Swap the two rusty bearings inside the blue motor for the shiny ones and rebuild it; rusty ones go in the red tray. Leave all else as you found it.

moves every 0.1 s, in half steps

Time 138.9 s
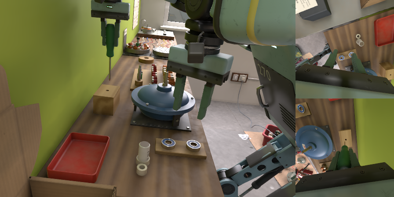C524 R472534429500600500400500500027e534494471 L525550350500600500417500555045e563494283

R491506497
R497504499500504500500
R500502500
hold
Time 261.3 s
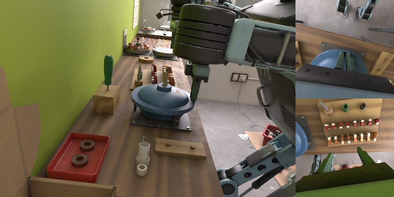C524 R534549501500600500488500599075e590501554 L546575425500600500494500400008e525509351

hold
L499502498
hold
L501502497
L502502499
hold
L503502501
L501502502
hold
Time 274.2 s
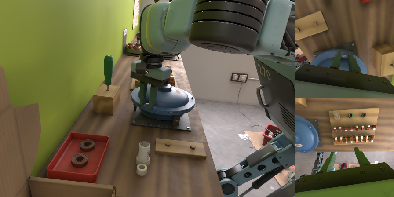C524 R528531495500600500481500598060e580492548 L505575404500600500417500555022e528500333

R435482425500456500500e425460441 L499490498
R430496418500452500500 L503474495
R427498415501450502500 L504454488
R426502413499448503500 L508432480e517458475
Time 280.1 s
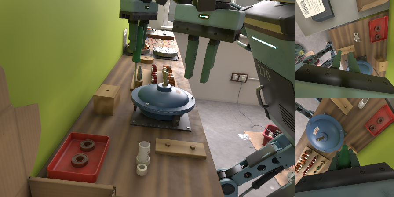C524 R494531412500600500439500421027e535490476 L526532351500600500416500555022e564490285

R561504467500410500500
R549504475500426500500
R531506485499452498500
R516506492499474498500
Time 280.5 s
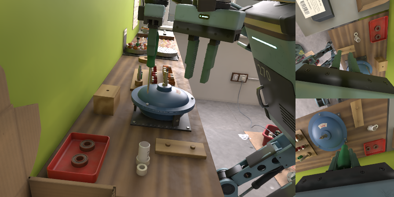C524 R505532406500600500490500401027e535490476 L526532351500600500416500555022e564490285

R505506496
R502504499500498500500
R500502500
hold
R500500500
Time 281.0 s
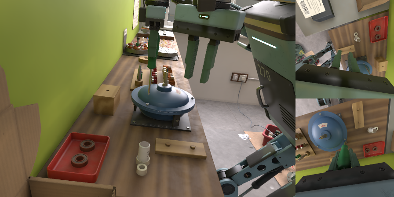C524 R505533406500600500494500400027e535491476 L526532351500600500416500555022e564490284

hold
R500502500500506500500
R500518500500544500500
R501532502500586500500
R501526502500606500500
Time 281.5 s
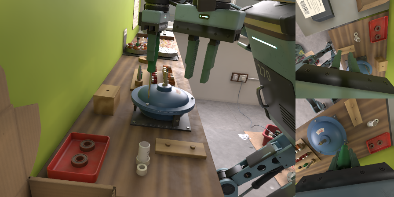C524 R506537406500600500463500407027e535492477 L526532351500600500416500555022e564490284

R501514502500600500500
R500514500500564500500
R500520500500526500500e501498502
R500516500500510500500e501498502
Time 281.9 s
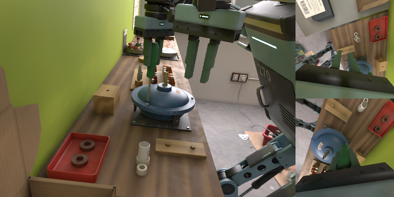C524 R506541406500600500424500436027e535492477 L526532351500600500416500555022e564490284

R500506500500516500500
R500502500500550500500
R502502499500586500500
R502502499500604500500
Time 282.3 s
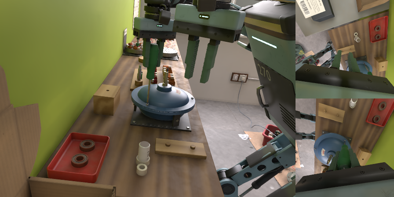C524 R506542406500600500406500467027e535490477 L526532351500600500416500555022e564489284

R502502499500608500500
R502502499500608500500e508480497
R499502498500608500500
R499502498500606500500
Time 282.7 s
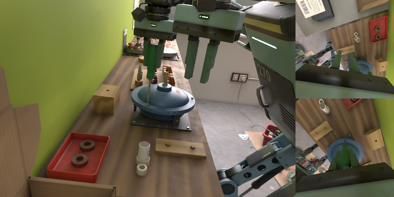C524 R506542406500600500411500545027e537487477 L526532351500600500416500555022e564490285

R499502498500606500500
R499502498500608500500e508478493
R499502498500608500500
R499502498500608500500
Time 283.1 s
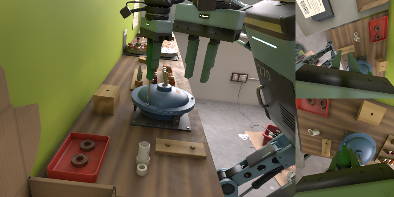C524 R506542406500600500469500595027e538482475 L526531351500600500416500555022e564489285

R497502499500608500500
R497502499500606500500e513474487
R497502499501606502500
R497502499501608502500
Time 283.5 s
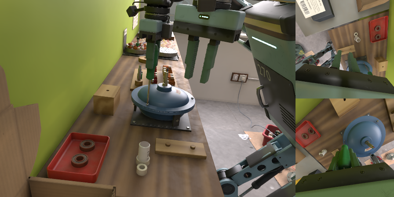C524 R506542405500600500546500589027e541477473 L526532351500600500416500555022e564490285

R496502499500608500500
R496502501500608500500
R498502501500600500500
R498502501503564501500
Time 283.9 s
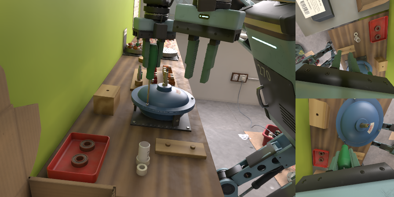C524 R506542405500600499595500531027e543473471 L526532351500600500416500555022e564490285

R498502501503524501500
R498502501
hold
R498500501
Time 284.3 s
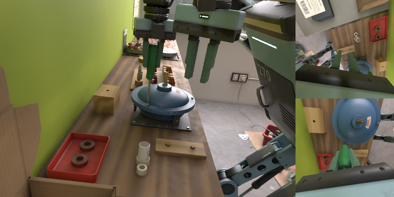C524 R506542405500600500598500520027e544472470 L526532351500600500416500555022e564490284

R498492501
R498484501501492502500
R500480500501454502500
R502480499500414500500
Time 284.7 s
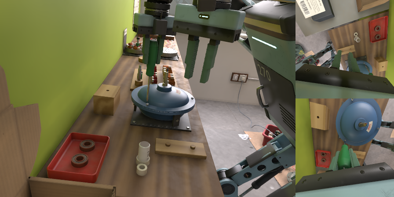C524 R506539405500600500591500542027e544472471 L526532351500600500416500555022e564490285

R502482499500394500500e491514511
R501482502500392500500e491512511
R503482501500390500500e491514510
R502484499500392500500
